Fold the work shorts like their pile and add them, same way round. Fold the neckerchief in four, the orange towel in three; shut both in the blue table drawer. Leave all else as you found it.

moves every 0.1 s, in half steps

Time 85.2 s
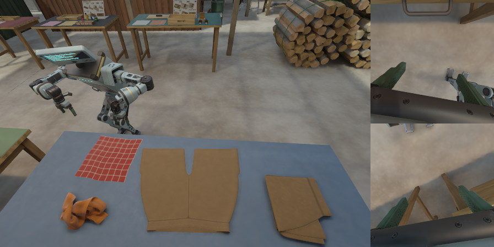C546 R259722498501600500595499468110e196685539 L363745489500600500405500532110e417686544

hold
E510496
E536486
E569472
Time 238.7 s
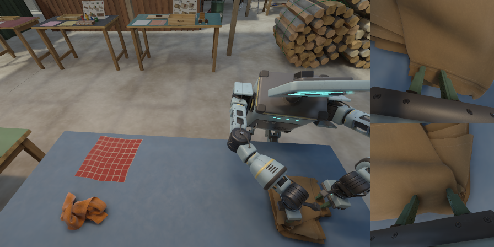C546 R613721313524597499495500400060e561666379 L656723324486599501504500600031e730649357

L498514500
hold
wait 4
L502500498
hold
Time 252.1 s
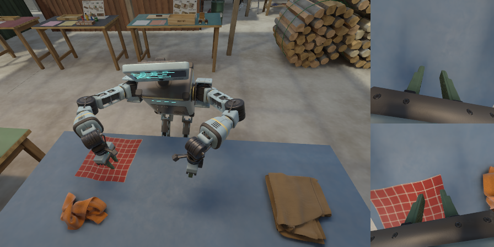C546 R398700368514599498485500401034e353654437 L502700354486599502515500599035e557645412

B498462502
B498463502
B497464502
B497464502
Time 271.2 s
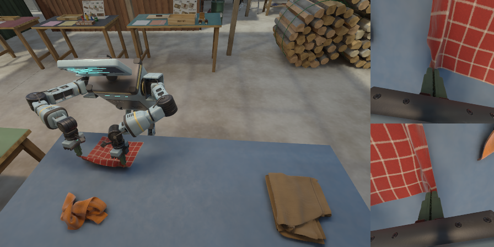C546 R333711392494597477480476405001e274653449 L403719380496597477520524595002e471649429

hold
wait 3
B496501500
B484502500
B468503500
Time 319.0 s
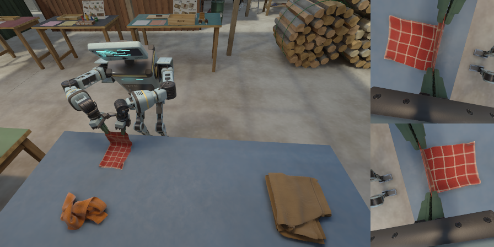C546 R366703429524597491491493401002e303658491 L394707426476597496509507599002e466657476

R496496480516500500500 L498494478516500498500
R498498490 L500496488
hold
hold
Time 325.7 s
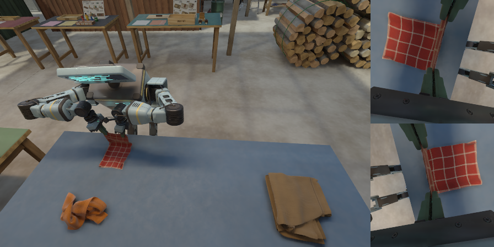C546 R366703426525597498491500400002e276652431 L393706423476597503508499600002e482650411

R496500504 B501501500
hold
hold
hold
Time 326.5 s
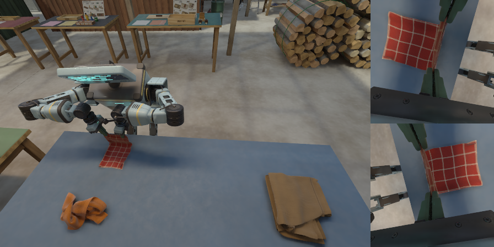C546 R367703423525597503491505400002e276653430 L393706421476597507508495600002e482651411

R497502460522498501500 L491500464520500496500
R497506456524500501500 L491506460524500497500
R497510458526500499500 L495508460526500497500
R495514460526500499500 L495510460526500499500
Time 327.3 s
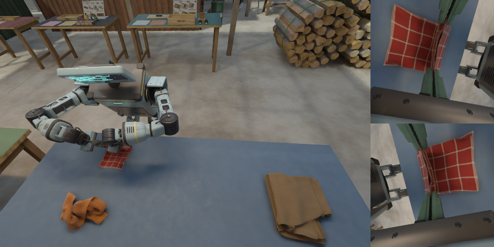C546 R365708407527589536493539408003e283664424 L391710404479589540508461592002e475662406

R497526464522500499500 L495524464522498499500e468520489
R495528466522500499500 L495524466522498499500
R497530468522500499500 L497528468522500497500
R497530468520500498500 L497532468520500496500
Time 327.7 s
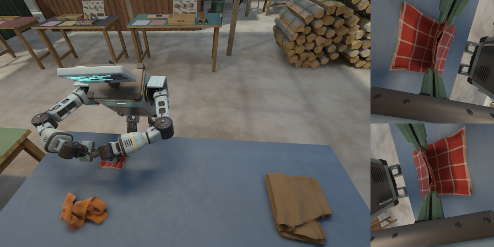C546 R364714398529580553494556418003e290670420 L390717396481580556507444582002e467668404

R497532470518500498500 L497532470520500498500
R497534472516500500500 L497532470518500498500
R497536472516500500500 L497534472514500498500
R499540476514500500500 L497536474512500498500
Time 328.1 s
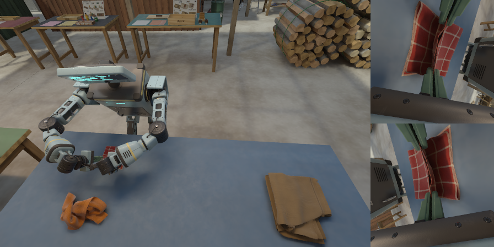C546 R363722392529572562494567426003e298676417 L390725390481573566506434575002e458675403

R498540480512500500500 L499538478512500498500
R498534486508500500500 L498532486510500498500
R500526492504500500500 L498526492
R500514498
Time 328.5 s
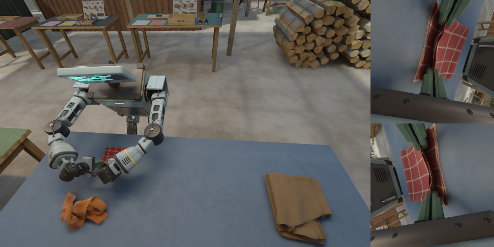C546 R363729389529569566494571429003e305681416 L389731387482569570506429571002e451680403

R500504500500500500500 L500504500500500500500
hold
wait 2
R500496502500500500510 L502496502500500500510
R502492504500502498520 L502494506500500500520
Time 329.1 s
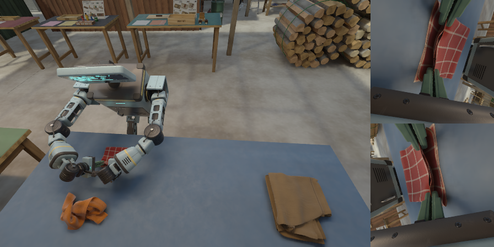C546 R363729389529569566494571429003e305681416 L389732387482569570506429571002e451680403

R502490506 L502492506
R500492504500500500504 L500492502500500500505
R498494488496500500500 L498494490494500502500
R499498474488500502500 L497498476488500502500e494482498
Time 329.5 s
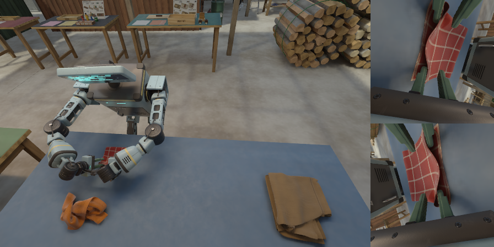C546 R363727389530569565494570429024e304680416 L389730387481570569506431572025e452679403

R497498464482500502500 L497498464484500502500
R497496462480500502500 L497494462480500502500
R497490472480500502500e494474498 L499490472480500502500
R494482486480500502508 L502484486480500502508
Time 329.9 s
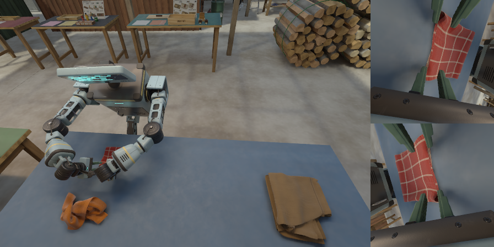C546 R362726382529578555493559420024e304676416 L389729380481578559507441580025e452675402

R486472492474500501500 L510472490474500503500
R478462493468500503510 L520460488468500503508
R466450497468500503500 L534450491468500503500e570450510
R454446503468500501506 L548444493468500503506e582448518
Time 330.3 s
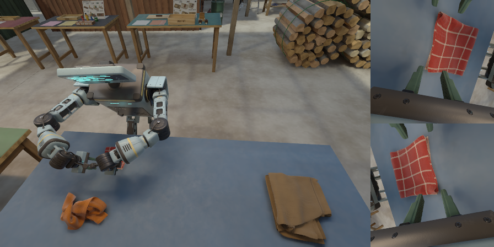C546 R357718381527589537492540409038e293668419 L393720378479589541508460591038e464667403

R442446507470500501500 L558444495470500503500e582452522
R436450509472500503506 L562446499472500503505
R432454510472500503500 L566450502472500503500
R430458512472500501504 L570456504472502503505
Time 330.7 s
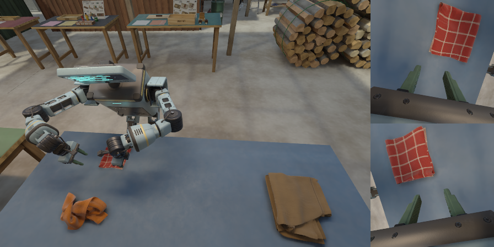C546 R344707383526595515491518402050e276660429 L407708377477595519508482598049e482658410

R428464516474500501500 L572464508474502501500
R425470522478500501504 L576470514478500501504e579484550
R425476530480500502500 L578476518480500502500
R429482534482500502500 L576482522482500502500
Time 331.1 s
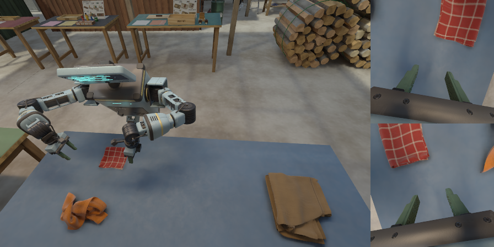C546 R328700388525597497491499400058e261659443 L423701380476597501508501600058e500655421

R443488531486500502500e455494563 L562490521488500502500
R462494521492500502500e469496545 L544496515492500502500
R480498512 L522498507496500500500
R492500502500498500503 L506500500498500498503
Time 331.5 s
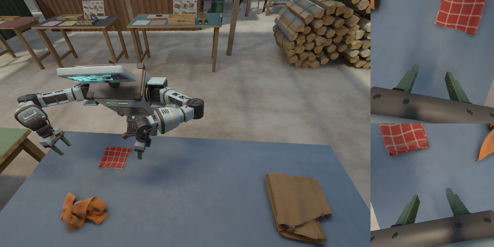C546 R319698393524597490491492401058e254658453 L433700383475596494508509599058e510656429

hold
R500500500500500500500
hold
hold
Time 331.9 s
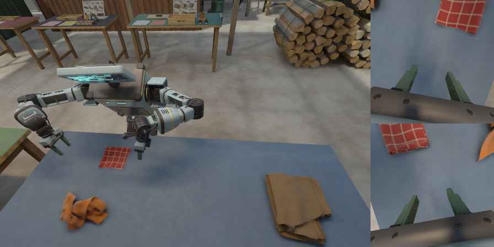C546 R319698393524597490492492401061e254659453 L433700383476597493508509599061e510656429

hold
R504506482494500502500
R509510460486502504500
R513518440478502505500
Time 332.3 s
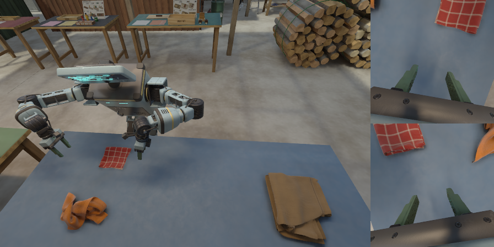C546 R319699390523596487492488401061e255659451 L433700383476597493508509599061e510656429

R516522424472502507500
R520524420470502509500
R522524422468502509500
R522526426468502509500e521506472
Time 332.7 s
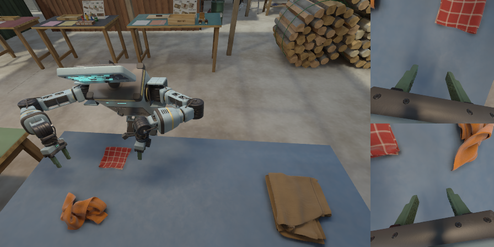C546 R323704372516592464491465407061e259661444 L433700383476597493508509599061e509656429

R522526432468502509500
R523526439466502509500
R523526443466502509500
R523528451468504509500
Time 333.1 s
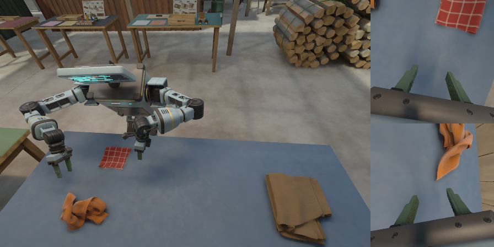C546 R328710358509582443493443418061e264664439 L433700383476597493508509599061e509656429

R525528457470508509500
R527530463470510511500
R527530465470508511500
R525532461470506509500
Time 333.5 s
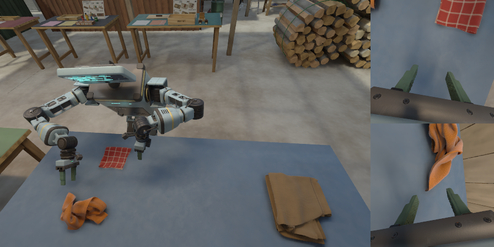C546 R333716351499569428494428431061e271670432 L433700383476597493508509599061e509656429

R521532456474506509500e537532473
R515530460484504506500e535522477
R507522466494502502500
R502514482
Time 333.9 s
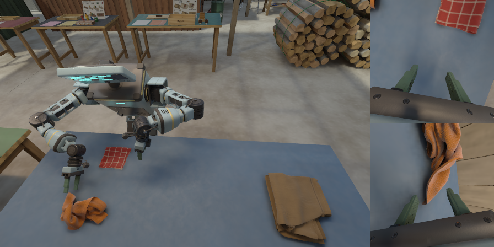C546 R337723342493558418495418443061e278676427 L433700383476597493508509599061e509656429

hold
hold
R498498500
hold
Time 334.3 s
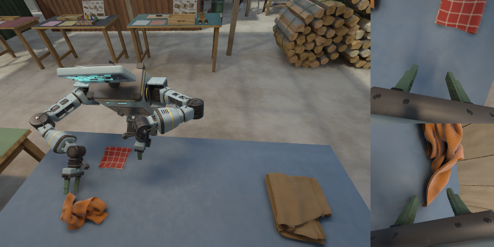C546 R337724340493557418495418443061e279676427 L433700383476597493508509599061e510656429

hold
R500498490
R498498480
R499500476
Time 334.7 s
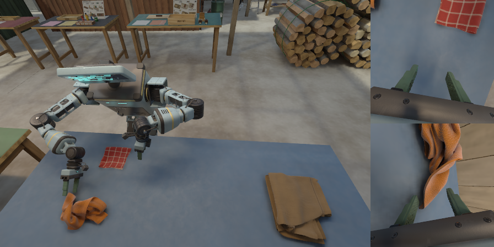C546 R336723337493557418495418443061e279676426 L433700383476597493508509599061e510656429

R499500476
R498500480
R500500486
R500504496
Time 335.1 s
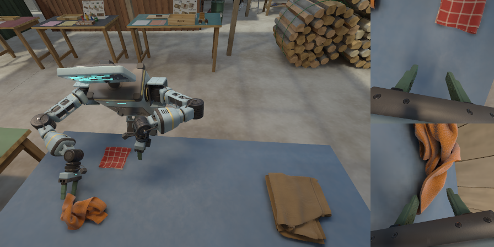C546 R336724334493558418495418443061e281676425 L433700383476597493508509599061e510656429

R500506502500500500491
R498508506
R500508506500500500489
R500508506
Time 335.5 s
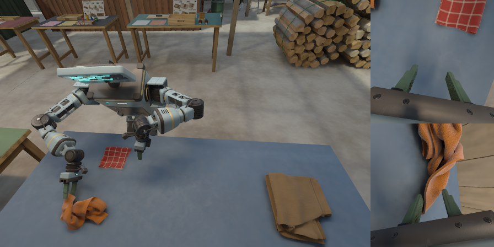C546 R336725335493557418495418443042e281677425 L433700383476597493508509599061e510656429

R502508506500500500489
R500508508
R500508506500500500490
R500508506
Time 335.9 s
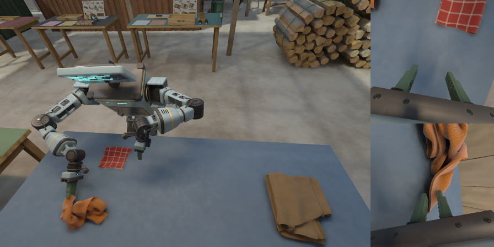C546 R336727336493557418495418443021e281678426 L433700383476597493508509599061e510656429

R502508506500500500490
R500506506
R500506506
hold
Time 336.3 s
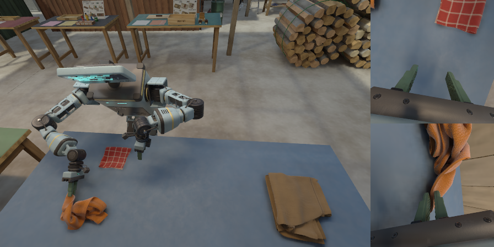C546 R336728337493558418495418443011e280679426 L433700383476597493508509599061e510656429

hold
hold
R502500500500500500495
R500500500500500500495
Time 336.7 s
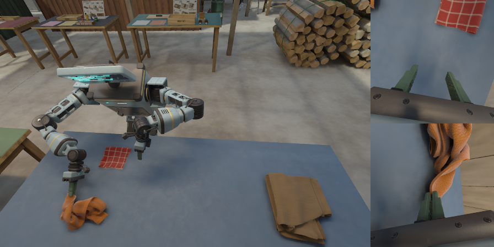C546 R336728337493557418495418443003e280679426 L433700383476597493508509599061e510656429

hold
hold
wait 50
R504482498
R508460498e504474494
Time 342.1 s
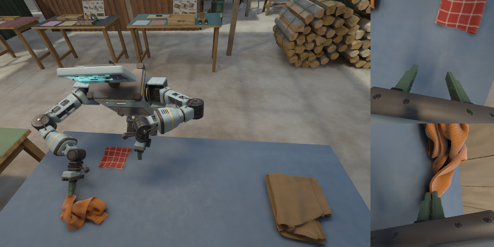C546 R336727337493558419495418443003e280679426 L433700383476597493508509599061e510656429

R512436496e506462492
R514422496e504458494
R518414496e504456496
R518414494500498500500e510452494
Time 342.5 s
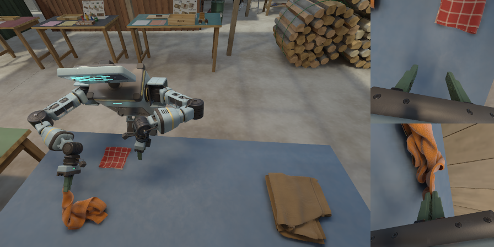C546 R340711337493557418495418443003e281670425 L433700383476597493508509599061e510656429

R520412494
R520414494498498498500
R522414495498496496500
R522414493500496496500
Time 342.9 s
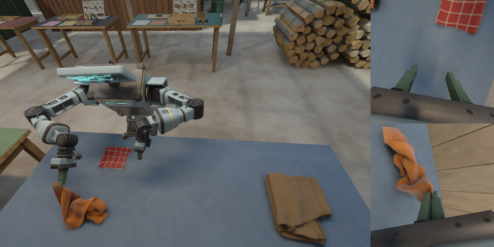C546 R345690335497557418495418443003e283660424 L433700383476597493508509599061e510656429

R522414493500496498500
R524414495500496498500
R524414495500496498500
R522414495498496496500e520458500
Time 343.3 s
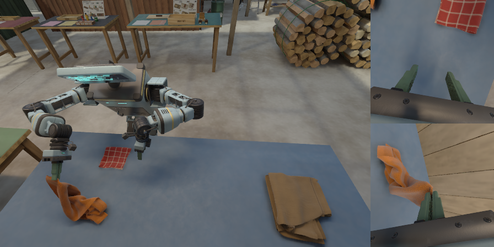C546 R350671334500557418496418443003e288652423 L433700383476597493508509599061e510656429

R522414497498496498500e522454503
R520412496496496498500
R522412501496496498500
R522414503496496498500
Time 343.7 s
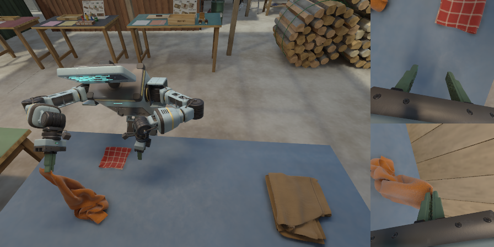C546 R355652334504555417496417445003e293643424 L433700383476597493508509599061e509656429

R524412505494496498500
R522412507494498498500
R522414511494498498500
R522414513494496498500
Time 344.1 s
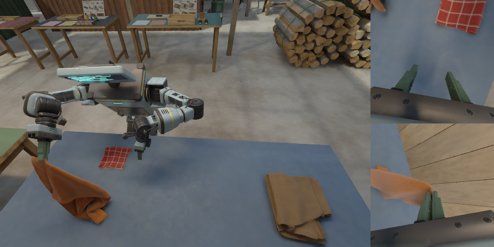C546 R359635336507552415496415447003e298635425 L433700383476597493508509599061e509656429

R522414515496496498500
R524416515496496498500
R520432512
R514452508496498500500
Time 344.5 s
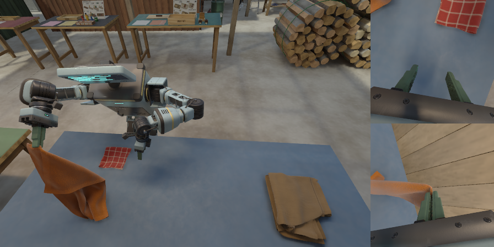C546 R364618339510550414496414449003e305627427 L433700383476597493508509599061e509656429

R506476504
hold
hold
hold
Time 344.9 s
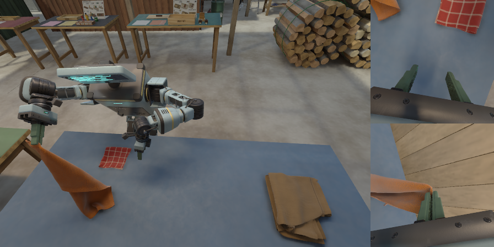C546 R365615339510549413496413450003e306626427 L433700383476597493508509599061e509656429

hold
hold
hold
hold
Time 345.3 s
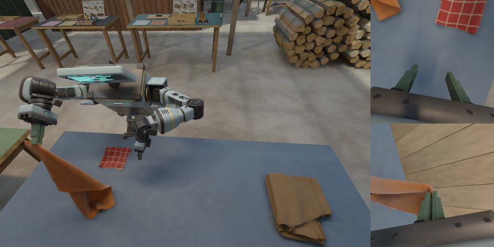C546 R365615339510549413496413451003e306626427 L433700383476597493508509599061e510656429

hold
hold
hold
hold
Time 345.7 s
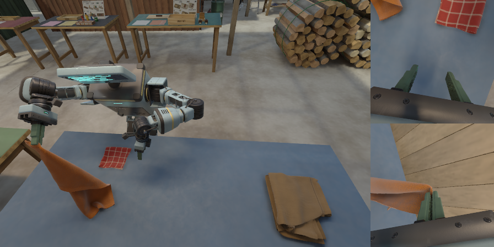C546 R365615339510549413496413451003e306626427 L433700383476597493508509599061e510656429

hold
hold
hold
hold
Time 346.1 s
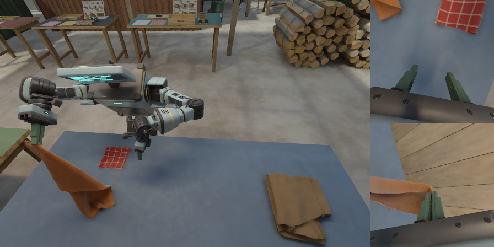C546 R365615339510549413496413451003e306626427 L433700383476597493508509599061e510656429

E499499
E497487
E493462
E487428
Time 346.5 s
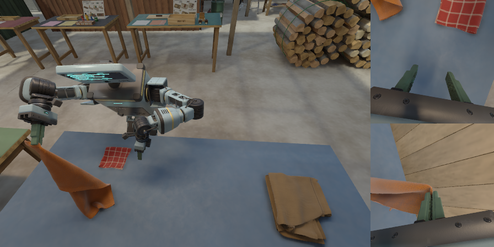C546 R365615339510549413496413451003e306626427 L433700383476597493508509599061e510656429

E482397
E478374
E476364
E476368
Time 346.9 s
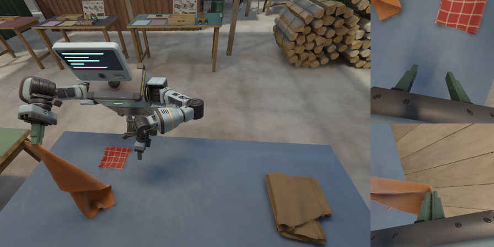C546 R365615339510549413496413451003e306626427 L433700383476597493508509599061e510656429

E479386
E485417
E491452
hold
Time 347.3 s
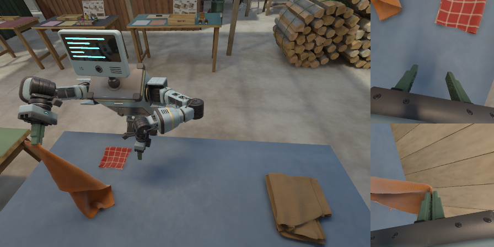C546 R365615339510549413496413451003e306626427 L433700383476597493508509599061e510656429

hold
hold
hold
hold
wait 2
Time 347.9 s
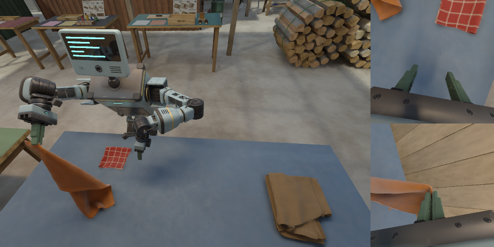C546 R365615339510549413496413451003e306626427 L433700383476597493508509599061e510656429

hold
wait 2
E500504
E500524
E500555
